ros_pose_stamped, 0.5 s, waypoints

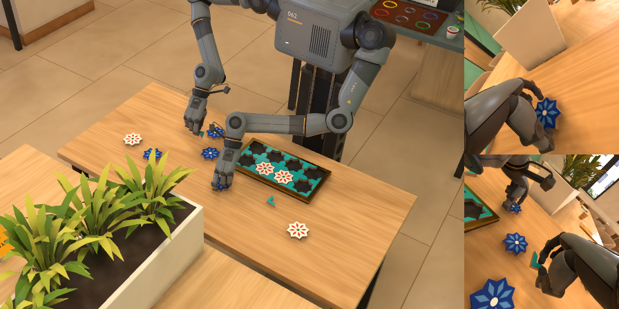R 416 -259 55, 0 -1 -100, 98 22 0, 0, tips 16 36 108, 25 56 109, 6 45 63, -14 43 56. L 542 -45 17, 1 0 -100, -93 -35 -1, 39, tips 17 -9 116, 27 -84 117, 6 -44 75, -13 -40 66. Base. Camera 1612 747 1364, -60 -43 -67, -60 80 3
right_pose: {position: {x: 0.4160, y: -0.2587, z: 0.0550}, orientation: {x: 0.624, y: 0.781, z: -0.002, w: 0.004}}
right_gripper: {position: 0.0000}
right_thumb: {thumb_x: 0.0164, thumb_y: 0.0361, thumb_z: 0.1080}
right_index: {index_x: 0.0247, index_y: 0.0557, index_z: 0.1095}
right_middle: {middle_x: 0.0056, middle_y: 0.0447, middle_z: 0.0631}
right_ring: {ring_x: -0.0136, ring_y: 0.0430, ring_z: 0.0563}
left_pose: {position: {x: 0.5417, y: -0.0450, z: 0.0171}, orientation: {x: -0.823, y: 0.568, z: -0.003, w: 0.005}}
left_gripper: {position: 0.0390}
left_thumb: {thumb_x: 0.0168, thumb_y: -0.0085, thumb_z: 0.1163}
left_index: {index_x: 0.0272, index_y: -0.0842, index_z: 0.1173}
left_middle: {middle_x: 0.0056, middle_y: -0.0439, middle_z: 0.0749}
left_ring: {ring_x: -0.0131, ring_y: -0.0404, ring_z: 0.0663}
base: {forward: 0.0000, left: 0.0000, turn_left: 0.000}

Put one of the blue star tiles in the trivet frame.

right_pose: {position: {x: 0.4161, y: -0.2586, z: 0.0550}, orientation: {x: 0.624, y: 0.782, z: -0.002, w: 0.004}}
right_gripper: {position: 0.0006}
right_thumb: {thumb_x: 0.0187, thumb_y: 0.0456, thumb_z: 0.1034}
right_index: {index_x: 0.0237, index_y: 0.0466, index_z: 0.1041}
right_middle: {middle_x: 0.0056, middle_y: 0.0448, middle_z: 0.0630}
right_ring: {ring_x: -0.0135, ring_y: 0.0431, ring_z: 0.0562}
left_pose: {position: {x: 0.5420, y: -0.0443, z: 0.0112}, orientation: {x: -0.823, y: 0.568, z: -0.003, w: 0.005}}
left_gripper: {position: 0.0388}
left_thumb: {thumb_x: 0.0169, thumb_y: -0.0091, thumb_z: 0.1160}
left_index: {index_x: 0.0270, index_y: -0.0842, index_z: 0.1174}
left_middle: {middle_x: 0.0056, middle_y: -0.0439, middle_z: 0.0750}
left_ring: {ring_x: -0.0133, ring_y: -0.0402, ring_z: 0.0660}
base: {forward: -0.0001, left: 0.0000, turn_left: 0.000}
